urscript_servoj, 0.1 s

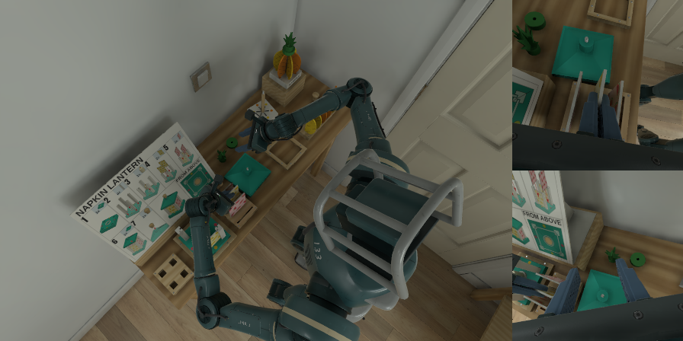R joints 65 65 -62 130 -126 71 49, 480 -212 256, 65 18 -74, 27 -96 0, 50. L joints 55 16 -60 85 -97 78 -50, 450 -57 136, -16 -59 -79, -97 26 0, 3. Torso joints 435. Base. Camera 205 239 1247, 17 -35 -92, -90 -44 1
servoj([1.1383, 1.1263, -1.0849, 2.2632, -2.1941, 1.2449, 0.8483]) # right
rq_move(138) # right
servoj([0.9529, 0.2864, -1.0392, 1.4863, -1.7005, 1.3593, -0.8686]) # left
rq_move(248) # left
set_torso([0.435])
set_base([0.000, 0.000, 0.0000])

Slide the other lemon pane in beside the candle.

servoj([1.1374, 1.1266, -1.0855, 2.2632, -2.1949, 1.2441, 0.8486]) # right
servoj([1.0318, 0.2967, -1.0029, 1.5229, -1.6475, 1.4363, -0.8113]) # left
rq_move(255) # left
set_base([0.000, 0.000, 0.0001])
